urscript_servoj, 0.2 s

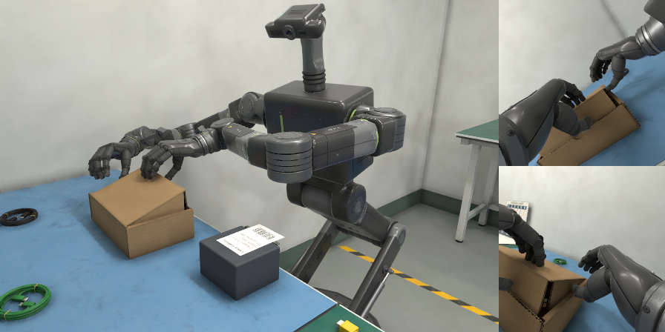R joints 27 64 -13 111 92 -20 -1, 567 -270 106, 49 60 -63, 74 10 67, 40, tips 15 21 124, 21 75 126, 4 75 125, -12 76 122, -28 78 109. L joints 99 -5 -93 105 14 -94 94, 494 -186 110, 57 -16 -81, -78 21 -59, 38, tips 16 -23 124, 21 -76 125, 4 -76 126, -12 -72 122, -28 -73 109. Torso joints 164. Base. Camera 1020 668 459, -68 -66 -31, -70 72 0
servoj([0.4711, 1.1170, -0.2249, 1.9331, 1.6123, -0.3572, -0.0133]) # right
rq_move(150) # right
set_thumb([0.015, 0.021, 0.124]) # right
set_index([0.021, 0.075, 0.126]) # right
set_middle([0.004, 0.075, 0.125]) # right
set_ring([-0.012, 0.076, 0.122]) # right
set_little([-0.028, 0.078, 0.109]) # right
servoj([1.7263, -0.0888, -1.6264, 1.8305, 0.2464, -1.6369, 1.6400]) # left
rq_move(155) # left
set_thumb([0.016, -0.023, 0.124]) # left
set_index([0.021, -0.076, 0.125]) # left
set_middle([0.004, -0.076, 0.126]) # left
set_ring([-0.012, -0.072, 0.122]) # left
set_little([-0.028, -0.073, 0.109]) # left
set_torso([0.164])
set_base([0.000, 0.000, 0.0000])

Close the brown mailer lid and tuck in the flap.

servoj([0.5429, 1.1523, -0.2515, 1.9362, 1.5596, -0.3997, 0.1032]) # right
rq_move(117) # right
set_thumb([0.016, 0.008, 0.125]) # right
set_index([0.021, 0.075, 0.125]) # right
set_middle([0.004, 0.074, 0.126]) # right
servoj([1.6598, -0.0931, -1.6265, 1.8584, 0.1869, -1.6757, 1.6234]) # left
rq_move(148) # left
set_thumb([0.015, -0.018, 0.125]) # left
set_index([0.021, -0.074, 0.125]) # left
set_middle([0.004, -0.076, 0.125]) # left
set_ring([-0.012, -0.076, 0.122]) # left
set_little([-0.028, -0.078, 0.109]) # left
set_base([0.000, 0.000, -0.0002])
